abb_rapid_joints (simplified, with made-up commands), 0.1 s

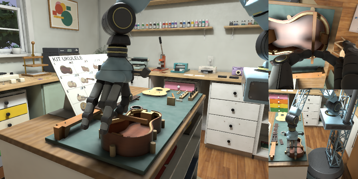R joints -32 35 15 108 -7 35 -40, 499 458 102, -1 8 -100, 0 100 8, 3, tips 0 -16 157, 30 99 175, 0 11 159, -30 101 174. Torso joints 540. Base. Camera 197 908 307, 46 -86 -22, -88 -47 1
MoveAbsJ [-31.7,35.0,15.2,108.5,-7.2,35.4,-40.1], v10, fine, tool0;
g_MoveTo 3.2;
Set_thumb [0.0,-15.9,157.1];
Set_index [30.3,98.6,175.3];
Set_middle [0.0,10.6,159.4];
Set_ring [-30.3,100.9,174.2];
Set_torso [540.1];
Set_base [0.0,0.0,0.0];

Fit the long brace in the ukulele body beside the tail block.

MoveAbsJ [-32.9,36.9,14.9,107.5,-7.7,33.8,-39.0], v200, fine, tool0;
g_MoveTo 0.0;
Set_thumb [0.0,-12.7,155.2];
Set_index [30.3,98.5,175.4];
Set_middle [0.0,4.8,155.9];
Set_ring [-30.3,100.5,174.3];
